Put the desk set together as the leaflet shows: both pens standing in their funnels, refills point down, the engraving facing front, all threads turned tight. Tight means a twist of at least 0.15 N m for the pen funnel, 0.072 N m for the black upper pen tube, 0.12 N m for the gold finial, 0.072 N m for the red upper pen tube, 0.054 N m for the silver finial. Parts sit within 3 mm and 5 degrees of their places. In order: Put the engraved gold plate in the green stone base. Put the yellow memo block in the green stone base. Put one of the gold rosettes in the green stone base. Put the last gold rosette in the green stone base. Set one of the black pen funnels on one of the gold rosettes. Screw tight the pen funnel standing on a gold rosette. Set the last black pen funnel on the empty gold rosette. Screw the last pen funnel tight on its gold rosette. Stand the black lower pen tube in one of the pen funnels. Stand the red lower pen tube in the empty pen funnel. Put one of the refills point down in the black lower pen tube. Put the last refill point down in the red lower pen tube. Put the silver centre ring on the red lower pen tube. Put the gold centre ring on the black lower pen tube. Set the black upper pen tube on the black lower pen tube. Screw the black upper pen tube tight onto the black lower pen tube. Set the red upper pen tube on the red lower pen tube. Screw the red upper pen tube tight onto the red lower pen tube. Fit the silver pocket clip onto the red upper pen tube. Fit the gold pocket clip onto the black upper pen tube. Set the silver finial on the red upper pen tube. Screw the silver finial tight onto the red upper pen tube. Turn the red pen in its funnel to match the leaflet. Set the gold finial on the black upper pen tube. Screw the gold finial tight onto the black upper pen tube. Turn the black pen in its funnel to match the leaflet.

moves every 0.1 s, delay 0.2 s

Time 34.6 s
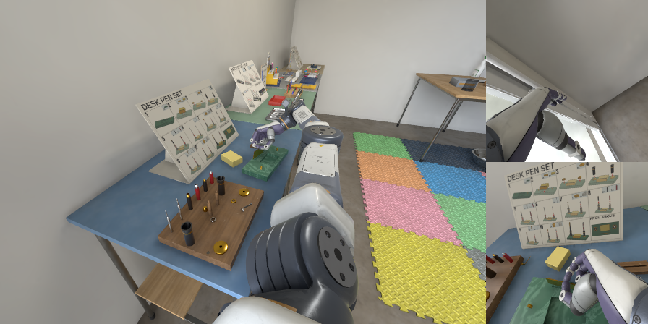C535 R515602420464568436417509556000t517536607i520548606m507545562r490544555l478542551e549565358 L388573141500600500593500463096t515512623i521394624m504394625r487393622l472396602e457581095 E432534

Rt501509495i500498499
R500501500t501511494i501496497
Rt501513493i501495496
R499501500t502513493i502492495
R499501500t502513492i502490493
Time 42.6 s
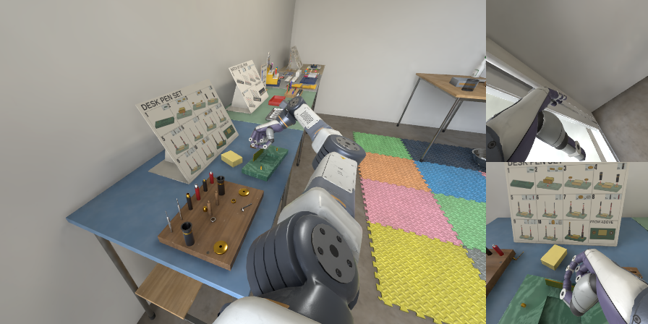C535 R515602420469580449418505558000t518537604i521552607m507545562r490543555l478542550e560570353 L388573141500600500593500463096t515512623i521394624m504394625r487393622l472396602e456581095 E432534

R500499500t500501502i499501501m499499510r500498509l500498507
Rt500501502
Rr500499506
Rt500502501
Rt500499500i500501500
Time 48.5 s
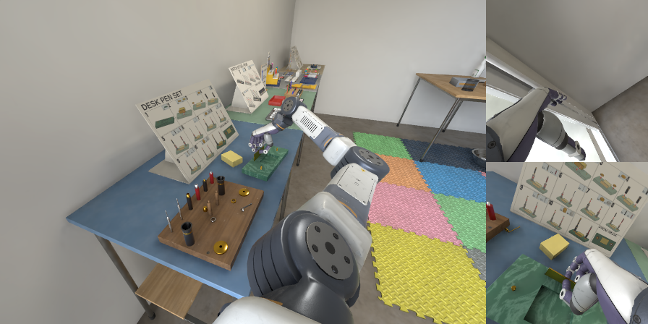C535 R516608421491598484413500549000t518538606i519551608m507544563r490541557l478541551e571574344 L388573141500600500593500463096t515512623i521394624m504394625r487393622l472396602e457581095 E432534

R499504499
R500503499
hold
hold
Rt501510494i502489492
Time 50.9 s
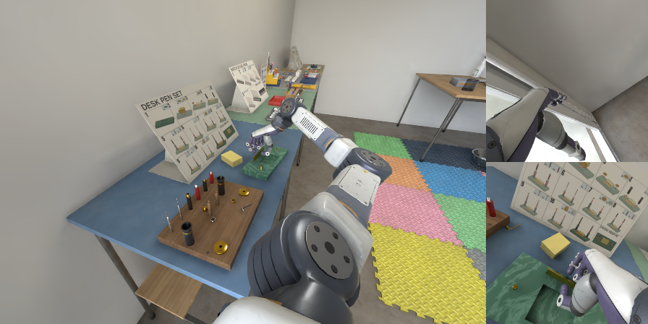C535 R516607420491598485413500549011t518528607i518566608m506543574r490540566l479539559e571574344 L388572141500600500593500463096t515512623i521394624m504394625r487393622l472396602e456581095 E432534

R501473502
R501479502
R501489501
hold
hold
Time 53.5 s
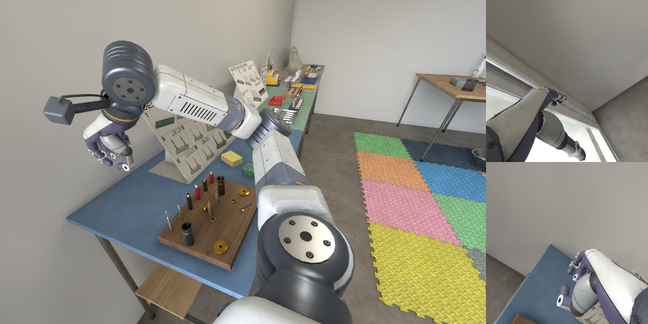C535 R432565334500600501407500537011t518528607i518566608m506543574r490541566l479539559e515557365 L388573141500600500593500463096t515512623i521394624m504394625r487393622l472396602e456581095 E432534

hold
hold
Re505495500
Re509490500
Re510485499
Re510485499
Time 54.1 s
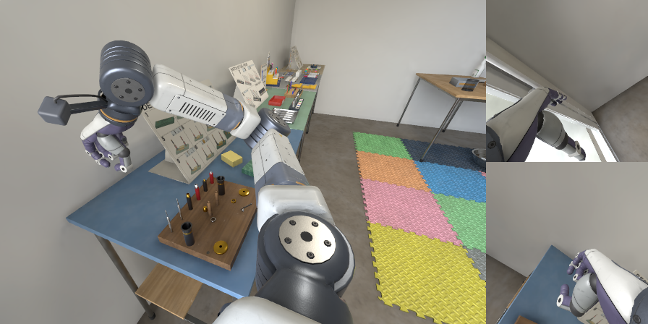C535 R432565334500600500407500537011t518528607i518566608m506543574r490541566l479539559e517555365 L388572141500600500593500463096t515512623i521394624m504394625r487393622l472396602e456581095 E432534

Re510487499
Re510486498
Re510486498
Re509487498
Re508488498
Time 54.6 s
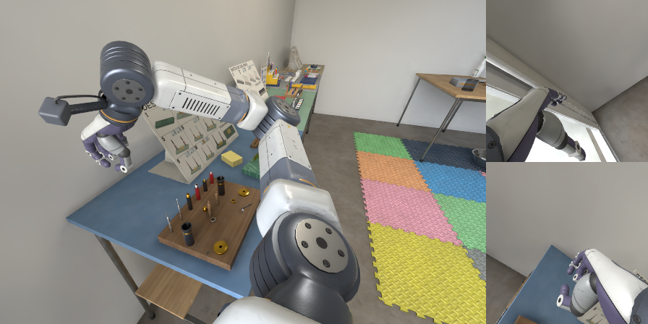C535 R431565334500600500407500537011t518528607i518566608m506543574r490541566l479539559e522547364 L388572141500600500593500463096t515512623i521394624m504394625r487393622l472396602e456581095 E432534

Re507487497
Re507488497
Re507488497
Re507486496
Re508486496
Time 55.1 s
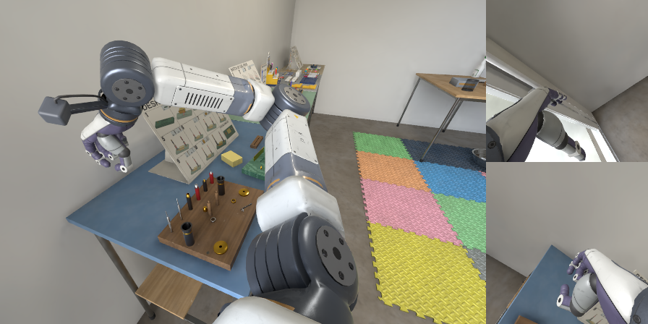C535 R431565334500600500407500538011t518528607i518566608m506543574r490541566l479539559e525540362 L388573141500600500593500463096t515512623i521394624m504394625r487393622l472396602e456581095 E432534

Re507486495
Re507484494
R500500500e507483494
Re507482493
Re507480491
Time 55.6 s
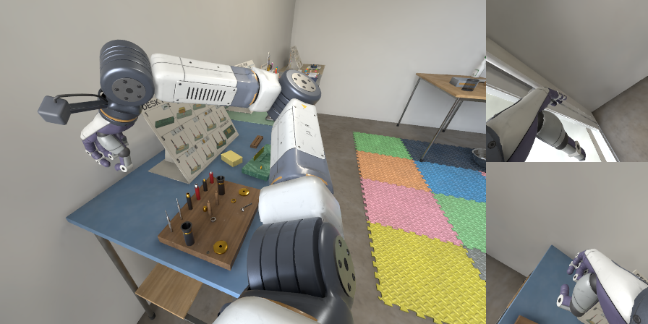C535 R431565334500600500407500538011t518528607i518566608m506543574r490541566l479539559e529532359 L388572141500600500593500463096t515512623i521394624m504394625r487393622l472396602e457580095 E432534

Re507482491
hold
hold
hold
R500510500
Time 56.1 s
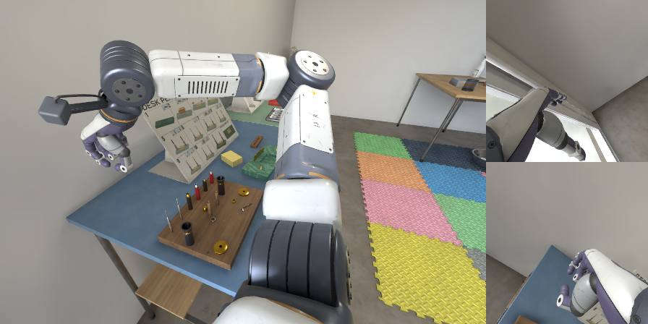C535 R431565334500600500407500537011t518528607i518566608m506543574r490541566l479539559e532525356 L388573141500600500593500463096t515512623i521394624m504394625r487393622l472396602e456581095 E432534

R500520499e499515507
R500529500500499500500e497524510
R500535501e497528511
R501537500e498527509
R501534500e499525507
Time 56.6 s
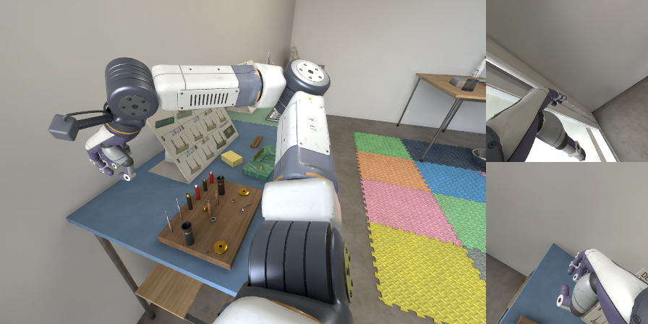C535 R431572334500600500407500537011t518528607i518566608m506543574r490541566l479539559e531531359 L388572141500600500593500463096t515512623i521394624m504394625r487393622l472396602e456581095 E432534

R500528500e498520505
R500522500e500515504
R500512500e500509502
R500504500
hold
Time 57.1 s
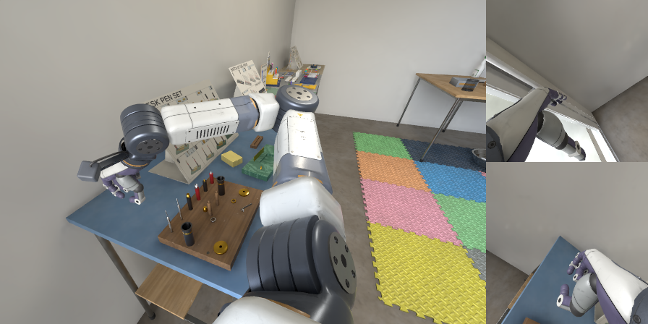C535 R432590334500600500407500537011t518528607i518566608m506543574r490541566l479539559e530544362 L388573141500600500593500463096t515512623i521394624m504394625r487393622l472396602e457581095 E432534

hold
R500498500 L500498500
R500493500e500493500 L500493500e500493500
R500486500e500486500 L500486500e501486500
R500480500e500480500 L500480500e500480500
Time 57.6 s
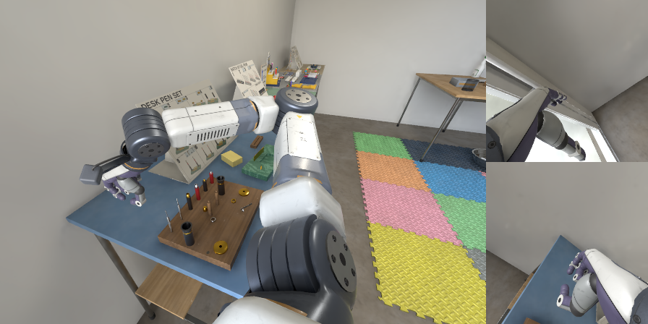C535 R432590334500600500407500537011t518528607i518566608m506543574r490541566l479539559e530543362 L388572141500600500593500463096t515512623i521394624m504394625r487393622l472396602e456580095 E432534

R500476500e500478500 L500475500e498477500
R500474500e500477500 L500474500e498475500
R500475500e500477500 L500475500e499476500
R500478500499500500500e500478500 L500478500e500478500
R500478500e500477500 L500478500e500478500
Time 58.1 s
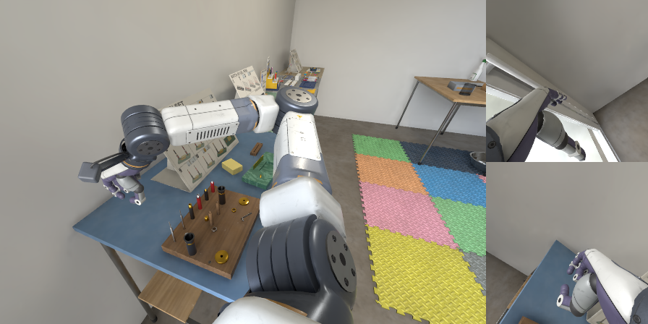C535 R432589334500600500407500537011t518528607i518566608m506543574r490541566l479539559e530543362 L388571141500600500593500463096t515512623i521394624m504394625r487393622l472396602e456580095 E432534

R500478500e500477500 L500478500e501478500
R500478500e500477500 L500478500e501478500
R500477500e500477500 L500477500e500477500
R500477500e500478500 L500478500e500477500
R500480500e500479500 L500480500e501479500
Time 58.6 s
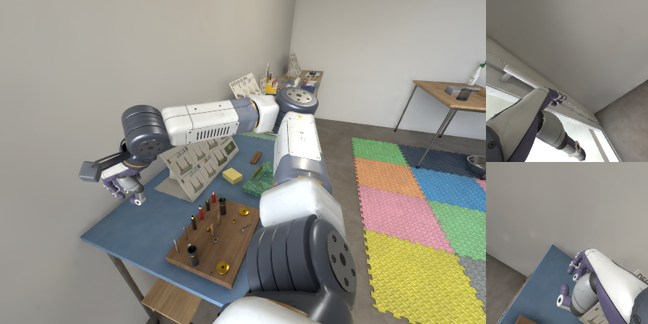C535 R432589334500600499407500537011t518528607i518566608m506543574r490541566l479539559e530544362 L388571141500600500593500463096t515512623i521394624m504394625r487393622l472396602e456580095 E432534

R500486500e500481500 L500486500e504483500
R500493500 L500493500
hold
hold
hold
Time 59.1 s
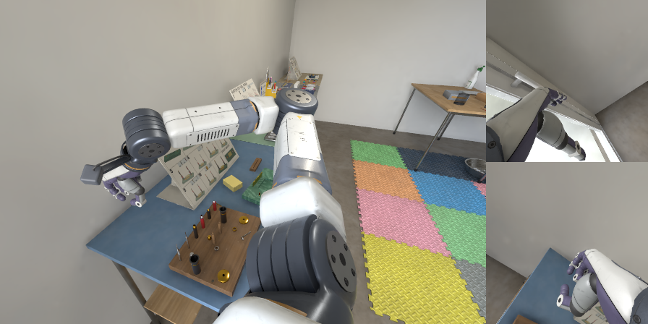C535 R432590334500600499407500537011t518528607i518566608m506543574r490541566l479539559e530544362 L388573141500600500593500463096t515512623i521394624m504394625r487393622l472396602e457581095 E432534

hold
hold
B500500497
B500500492
R500500500 B500500485
B500500477
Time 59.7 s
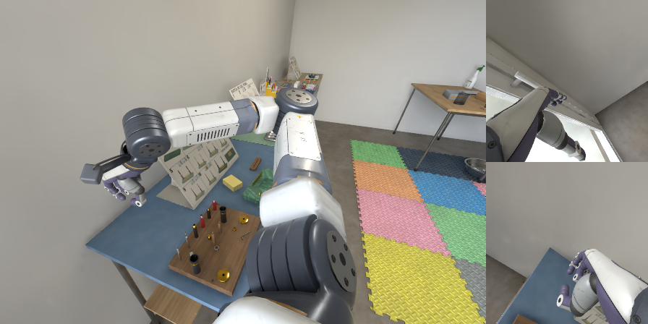C535 R432590334500600499407500537011t518528607i518566608m506543574r490541566l479539559e531544362 L388572141500600500593500463096t515512623i521394624m504394625r487393622l472396602e456580095 E432534

B500500470
B500500463
B500500457
B500500451
B500500446
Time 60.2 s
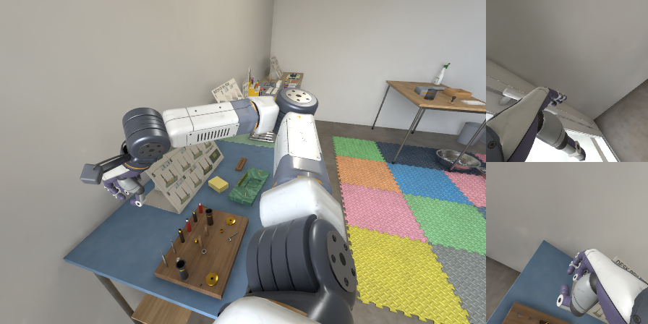C535 R432590334500600499407500537011t518528607i518566608m506543574r490541566l479539559e532544362 L388572141500600500593500463096t515512623i521394624m504394625r487393622l472396602e454580096 E432534

B500500440
B500500434
B500500431
B500500428
B500500424
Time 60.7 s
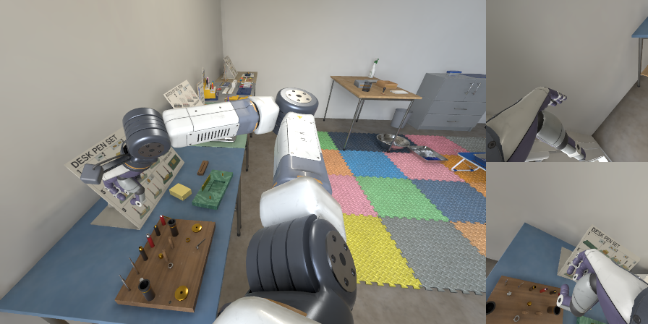C535 R432590334500600499407500537011t518528607i518566608m506543574r490541566l479539559e534544362 L388572141500600499593500462096t515512623i521394624m504394625r487393622l472396602e453580096 E432534

B500500420
B500500419
B500500416
B500500416
B500500416
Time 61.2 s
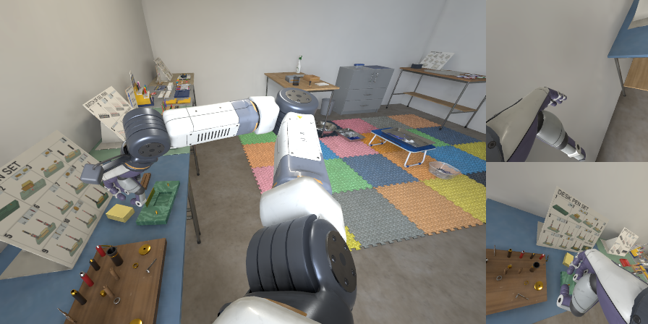C535 R432590334500600499407500537011t518528607i518566608m506543574r490541566l479539559e535544362 L388572141500600499593500462096t515512623i521394624m504394625r487393622l472396602e452580097 E432534

B500500416
B500500416
B500500418
B500500420
B500500423
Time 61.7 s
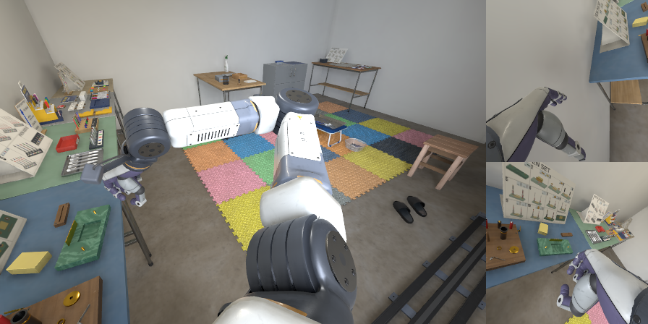C535 R432590334500600499407500537011t518528607i518566608m506543574r490541566l479539559e530544362 L388572141500600499593500462096t515512623i521394624m504394625r487393622l472396602e456580095 E432534

B500500427
B500500430
B500500434
B500500439
B500500444
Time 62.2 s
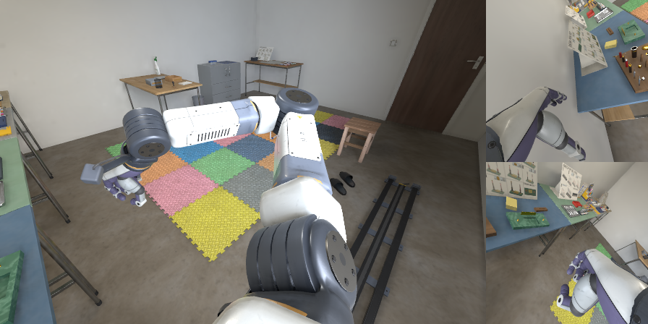C535 R432590334500600499407500537011t518528607i518566608m506543574r490541566l479539559e533544362 L388572141500600499593500462096t515512623i521394624m504394625r487393622l472396602e453580096 E432534

B500500450
B500500456
B500500462
B500500469
B500500476
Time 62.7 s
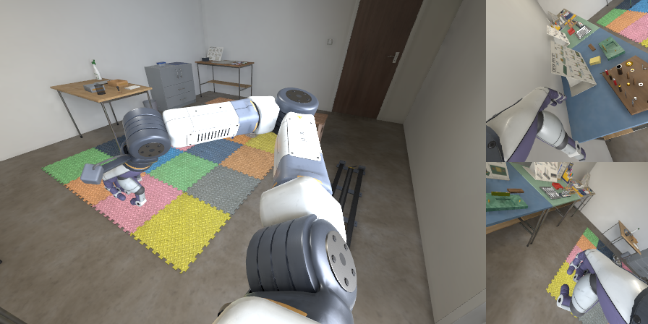C535 R432590334500600499407500537011t518528607i518566608m506543574r490541566l479539559e532544362 L388572141500600499593500463096t515512623i521394624m504394625r487393622l472396602e455580095 E432534

B500500483
B500500489
hold
hold
hold
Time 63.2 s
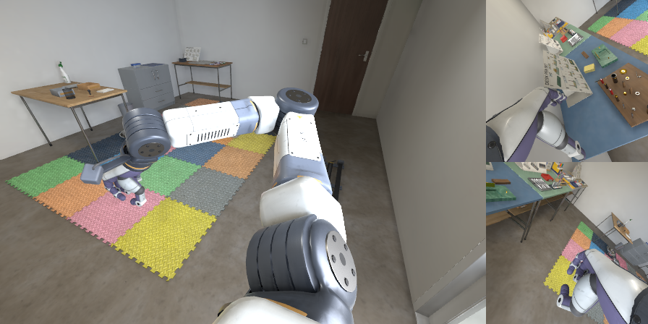C535 R432590334500600499407500537011t518528607i518566608m506543574r490540566l479539559e530544362 L388572141500600499593500463096t515512623i521394624m504394625r487393622l472396602e456580095 E432534

hold
hold
E502500
E517502
E542504
E573507
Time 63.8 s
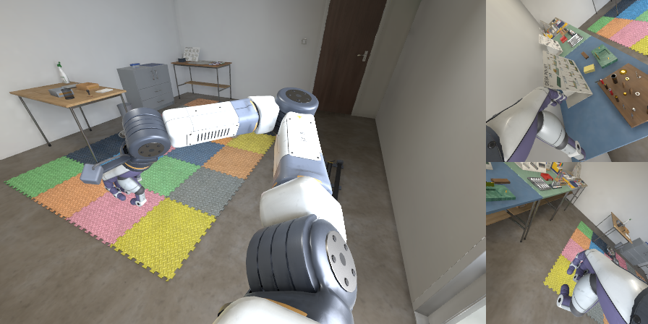C535 R432590335500600499407500537011t518528607i518566608m506543574r490541566l479539559e531544362 L387572142500600500592500462096t515512623i521394624m504394625r487393622l472396602e456580095 E432534

E604510
E630513
E649514
E659515
E661516
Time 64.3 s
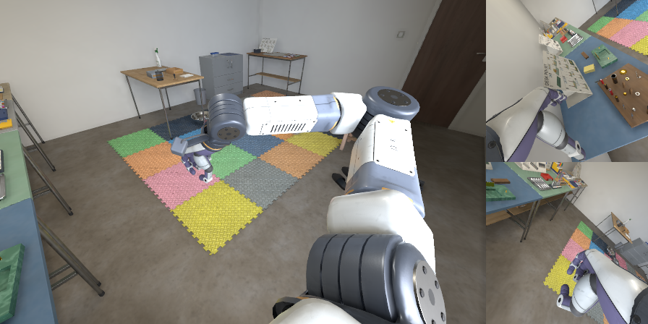C538 R490589354500600499435500576011t518528607i518566608m506543574r490541566l479539559e590543333 L361571204500600500565500424096t515512623i521394624m504394625r487393622l472396602e401579131 E460536

E655515
E641514
E619512
E590509
E557505
